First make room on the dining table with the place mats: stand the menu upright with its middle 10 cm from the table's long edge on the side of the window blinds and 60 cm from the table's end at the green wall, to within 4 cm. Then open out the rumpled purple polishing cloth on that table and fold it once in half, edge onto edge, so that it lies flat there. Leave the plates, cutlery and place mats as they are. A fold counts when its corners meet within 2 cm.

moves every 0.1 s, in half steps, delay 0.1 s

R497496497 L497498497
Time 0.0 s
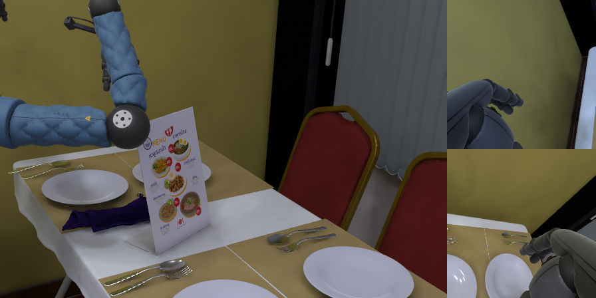C521 R432593615500600500519500598096t517487622i529606624m506607625r482607621e450598540 L339565657500600500482500402096t517513622i529394623m506393625r482393621e259542627

R497492497 L497492497e506506508
R497480497e499480496 L498480495e509508516
R498466495e497464490 L496466494e514502515
R496452494503500499500e497446484 L496452494503500499500e517494512
R495444496e495432479 L496444494e521488507
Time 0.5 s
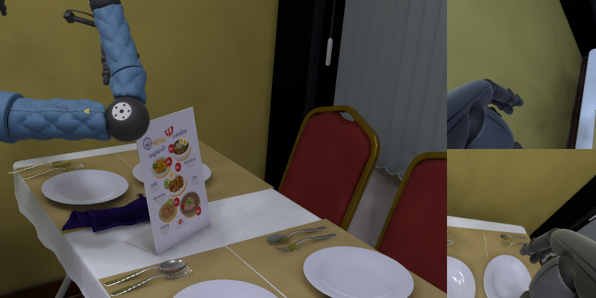C521 R432588615500600500519500598096t517487622i529606624m506607625r482607621e450594539 L339559657500600500482500402096t517513622i529394623m506393625r482393621e261542629

R497448497e494434481 L497450497e518482502
R499454497e496438482 L498456499e517480500
R498454499e494436481 L498456499e516478497
R498458499e495442483 L496460499e513480498
R496462499e496448486 L496464499e511480498
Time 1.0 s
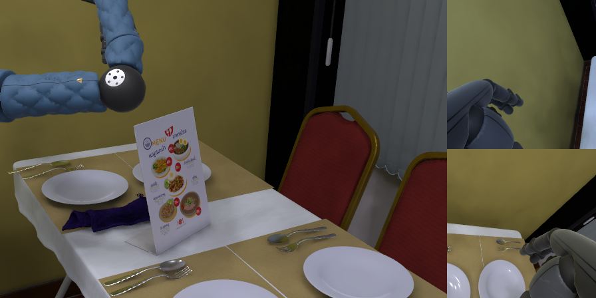C521 R432574614500600500519500598096t517487622i529606623m506607625r482607621e449576534 L339546656500600501482501402096t517513622i529394623m506393625r482393621e265537629

R498464499e495448485 L498464499e511480498
R498464499e495444483 L498464499500500500500e513480498
R498458499500500500500e493436483 L497460501e515482499
R498462499e493438483 L496464501e516486502
R497474501e496454488 L496476501e515494505
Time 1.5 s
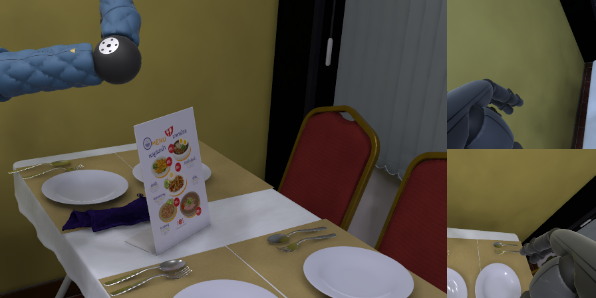C521 R432565615500600500519500598096t517487622i529606623m506607625r482607621e447561529 L339536657500600501482501402096t517513622i529394623m506393625r482393621e267531629

Re498476493 L497492501e514508507
L500498500498500499500e511510504
hold
hold
L495496496
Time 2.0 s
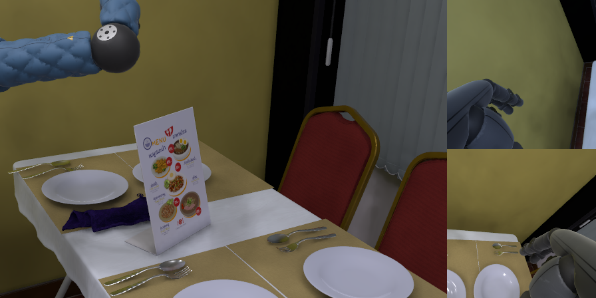C521 R432563615500600500519500598096t517487622i529606623m506607625r482607621e447555527 L339535657500600500482500402096t517513622i529394623m506393625r482393621e270531630

Rt500502501i500498501m500497500r500497500
R500500494499496497500t500508502i499492501m500492500r501492500
R504504489499490496500t500511501i499489501m500488500r501488500
R510508484498484493500t500511501i499489500m500488500r501489500
R514510479497480490500t500512500i499489500m500488500r501488500
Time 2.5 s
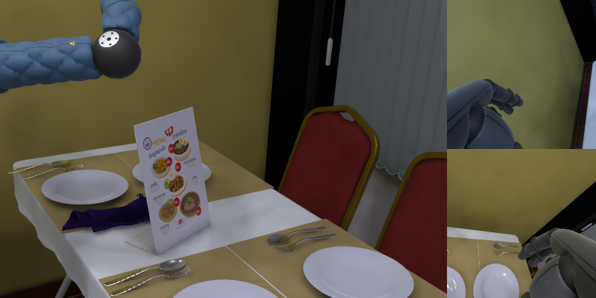C521 R433564614502600500514500599083t517497624i528596625m506597625r483597621e447558528 L339535657500600500482500402096t517513622i529394623m506393625r482393621e270531630

R518514472496474488500t500512500i499488500m500488500r501488500
R520518467495468485500t500512500i499488500m500488500r501488500
R523520466495468483500t500511500i499488500m500488500r501488500e499572532
R522520467497468484500t500509500i500495500m500495500r500495500e496554511
R523520466497468484500t500502500i500496500m500495500r500495500e495540496 L495496496
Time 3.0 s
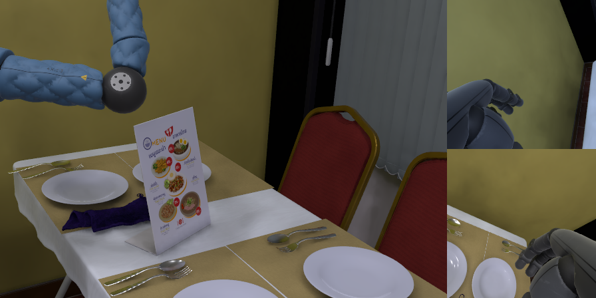C521 R440569607515599499488503599048t517514624i526578625m506579625r485578621e449578537 L339535657500600500482500402096t517513622i529394623m506393625r482393621e270531630

R523520464497468484500t500502500i500498500e494534492
R523520466499468485500m500499500e493534489
R521518469501468485500t500510498i499494499m500497499e493530491
R522518467502468484500t500501500i500499500m500499500e492526487
R523520466502468484500t499500500i500501500e491526478
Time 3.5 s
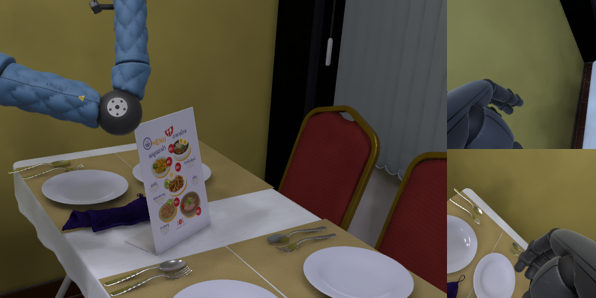C521 R447575598528596505459507591036t517521623i526573624m506575624r485575621e447589535 L339535657500600500482500402096t517513622i529394623m506393625r482393621e270531630

R521518465501468485500e492524476
R522518467503470486500t500499500e491522478
R522518467505468485500e488524473
R523520466505468485500e487520470
R523520466505468487500e488518468
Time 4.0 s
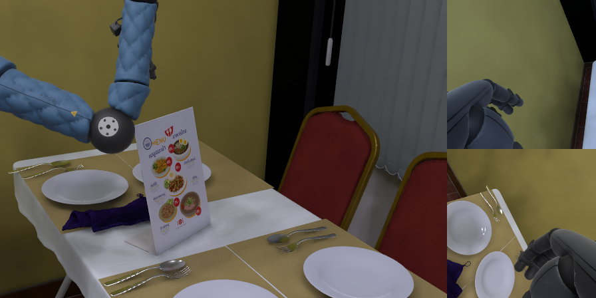C521 R454581590538591519435512575040t517519623i526575625m506575625r485575621e444597529 L339535657500600500482500402096t517513622i529394623m506393625r482393621e270531630

R522518467507468487500e488516473
R525518466508468488500e487516470
R525518466508468488500e487510466
R521516469507472487500e489504466
R516512474506478489500e491500471
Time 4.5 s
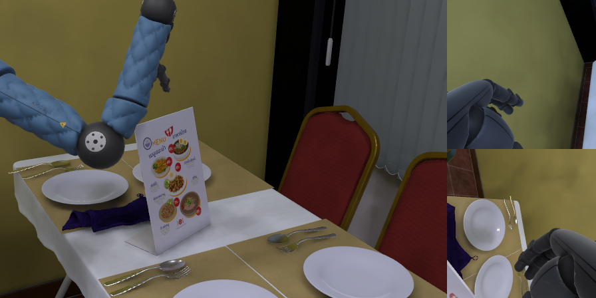C521 R461587582539584537417516553040t517519623i526575625m506575625r485575621e440601520 L339535657500600500482500402096t517513622i529394623m506393625r482393621e270531630

R511508481505484493500e493500478
R507504487501490496500e496496486
R502500494501494498500
hold
hold
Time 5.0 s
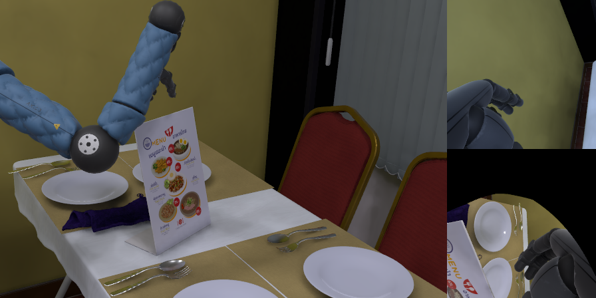C521 R464589579538581544412518543040t517519623i526575625m506575625r485575621e438602515 L339535657500600500482500402096t517513622i529394623m506393625r482393621e270531630

hold
hold
R497496497
R495494496
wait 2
R499502497t500501500i500499500m500499500r500498500
R499508497t500507500i499493500m500495500r500495500e496498486
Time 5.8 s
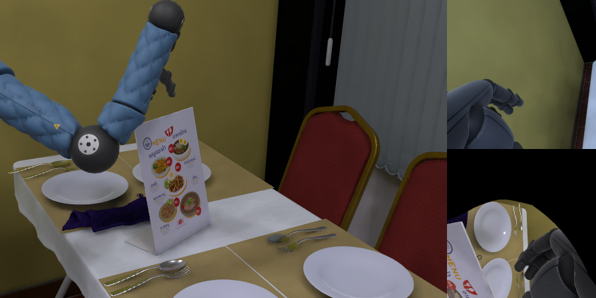C521 R464589578538582543412518544040t517519623i526575625m506575625r485575621e438602515 L339535657500600500482500402096t517513622i529394623m506393625r482393621e270531630

R503522497t500510500i499490500r500495500e490500473
R506536494499502497500t500504500i500495500m500495500r500495500e484504467
R509546493t500503500i500496500m500495500r500494500e480508466
R509548493t500499500i500499500m500499500e480506466
R508546494t501507499i500495499m500499499e482502468
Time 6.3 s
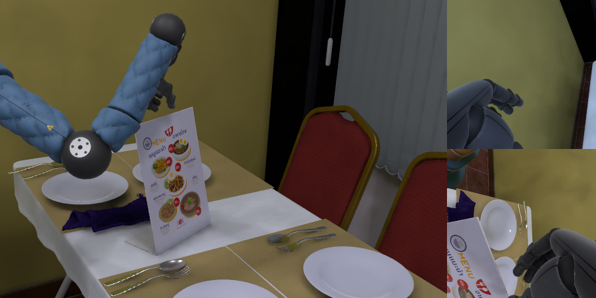C521 R466597578540581543412519544026t517526623i525567625m506568625r486568621e435603508 L339535657500600500482500402096t517513622i529394623m506393625r482393621e270531630

R506540494t500501500i500499500m500498500e485506478
R504528495t500503500i500498500m500498500
R501514496t501510497i500494498m500496499
R501504498t500501500i500499500m500499500
Rt500497501i500503501
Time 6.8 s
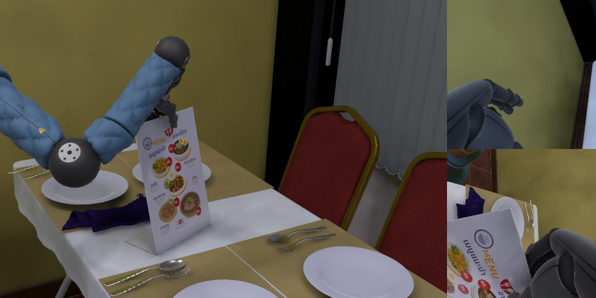C521 R468607577539581543412519544016t517531623i525562624m506565624r486565621e432604503 L339535657500600500482500402096t517513622i529394623m506393625r482393621e270531630

R496496499
Rt499500500i500499500m500498500r500497500
Rt500505500i499494500m500495500r500495500
Rt500505500r500494500
Rt500504500i500495500m500495500r501494500
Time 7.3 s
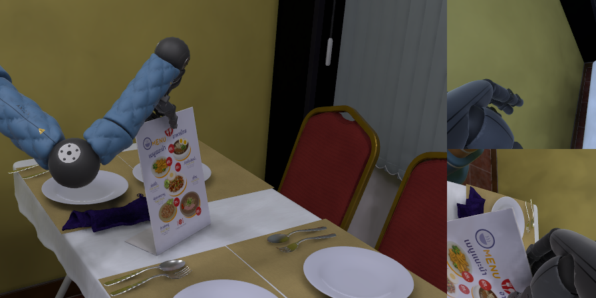C521 R468607577540581543412519544015t517531623i525562625m506563624r486563621e431604503 L339535657500600500482500402096t517513622i529394623m506393625r482393621e270531630

Rt500504500i499494500m500495500r501494500
Rt500504500i499494500m500495500r501494500
Rt500504500i499494499m500495500r501494500
Rt500504500i500497499m500495500
Rt500504499i500496499m500499500r500495499
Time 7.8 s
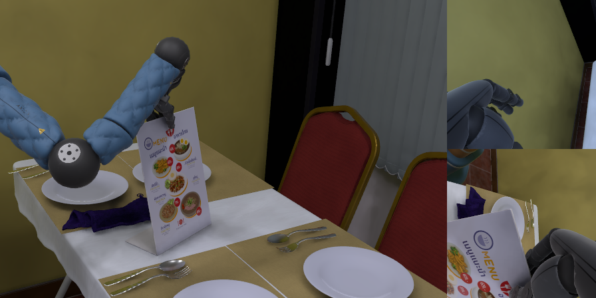C521 R468607577539581543412519544002t517537624i524555625m506555625r487553621e431605503 L339535657500600500482500402096t517513622i529394623m506393625r482393621e270531630

Rt501513495i499491496m500498498
Rt503522490i499485494m500496497r500496498
Rt503525489i499484493m500495497r500496498
hold
Ri499484493
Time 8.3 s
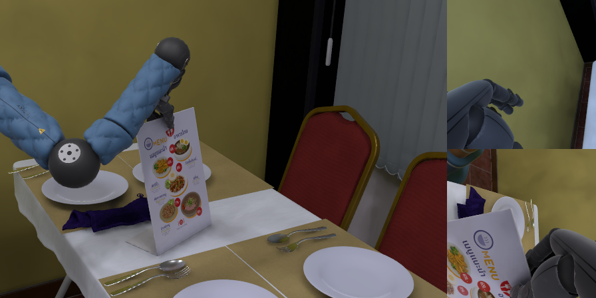C521 R468607577540581543412519544000t517539623i524553625m506553623r487551621e431605503 L339535657500600500482500402096t517513622i529394623m506393625r482393621e270531630

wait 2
R501488496
R504480495500502500500
R505468491e510478497
R508458488e512466491
R515446488e518462502
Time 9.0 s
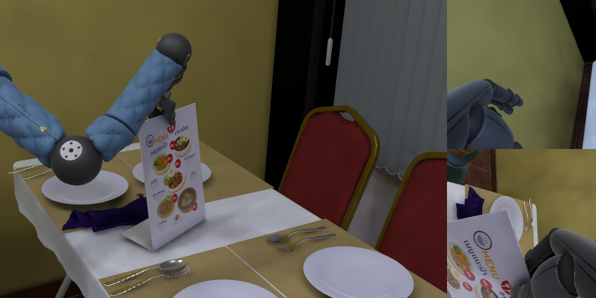C521 R469604576540582542413519545000t517539623i524554625m506552623r487550621e433602503 L339535657500600500482500402096t517513622i529394623m506393625r482393621e270531630

R520442490500504500500e523470519
R526450499500510500500e521480524
R530464511500518500500
R533480520500526500500
R537490528501530498500
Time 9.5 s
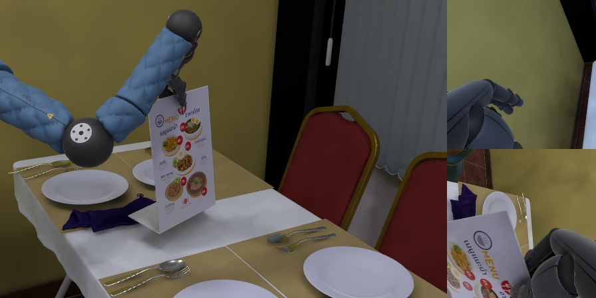C521 R476592576542582539416519551000t517539623i524554625m506552623r487550621e438595507 L339535657500600500482500402096t517513622i529394623m506393625r482393621e270531630

R541496535501534498500
R544498539501538498500
R546498539501538498500
R546498539501536498500
R542498538501536498500
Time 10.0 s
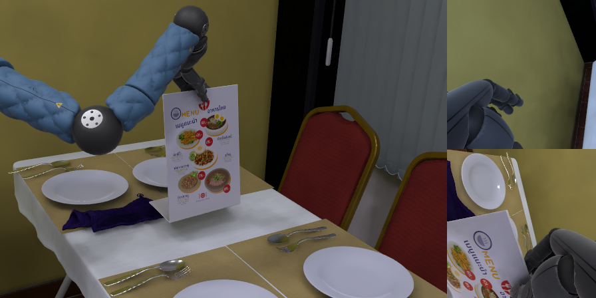C521 R489592585553582524437519575000t517539623i524554625m506552623r487550621e441590511 L339535657500600500482500402096t517513622i529394623m506393625r482393621e270531630

R541498535500536500500
R542498538500536500500
R546498539501536498500
R546498539501538498500
R546498539501538498500
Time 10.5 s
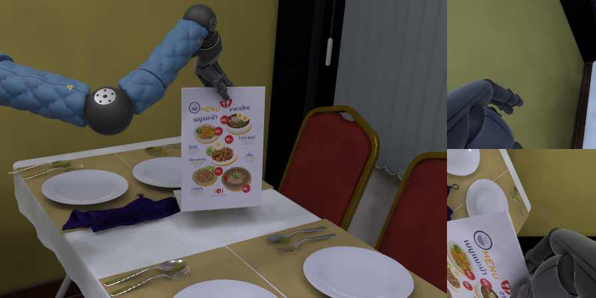C521 R502593595557582505466519592000t517539623i524554625m506552623r487550621e445582518 L339535657500600500482500402096t517513622i529394623m506393625r482393621e270531630

R547498540501538498500
R547498540501538498500
R544498539501536498500
R542498536501534498500
R542498536501534498500
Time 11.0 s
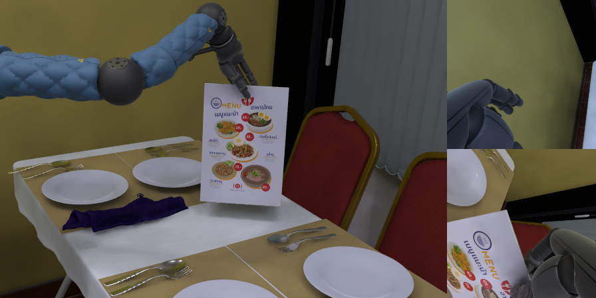C521 R515594606556582484500519598000t517539623i524554625m506552623r487550621e449570530 L339535657500600500482500402096t517513622i529394623m506393625r482393621e270531630

R541502534500532500500
R531514526500526500500
R521524518501518498500
R510532508501510498500
R502534501
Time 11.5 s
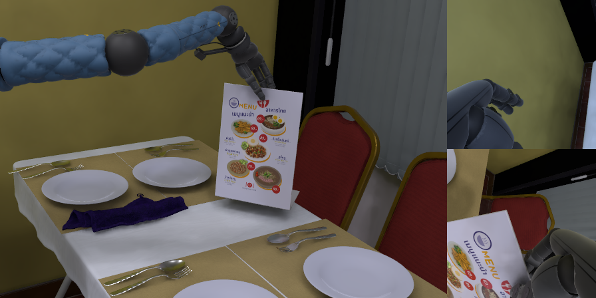C521 R525598614550582470526519595000t517539623i524554625m506552623r487550621e448560546 L339535657500600500482500402096t517513622i529394623m506393625r482393621e270531630

R497532501i499483492m500497499
R500524506500500500500e496492522
R503512516
R507500524
R507500524
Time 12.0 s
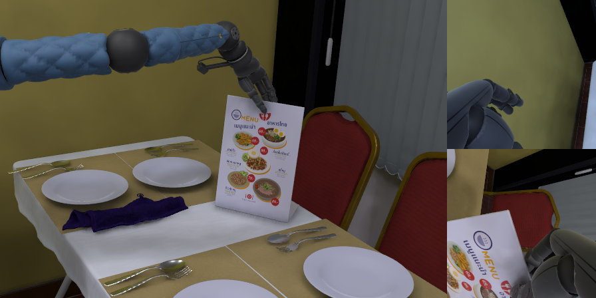C521 R527606617549581469527519594000t517539623i524553625m506553624r487550621e448560550 L339535657500600500482500402096t517513622i529394623m506393625r482393621e270531630

R507496522
R505496517
R500496511
R497496503
R496494499
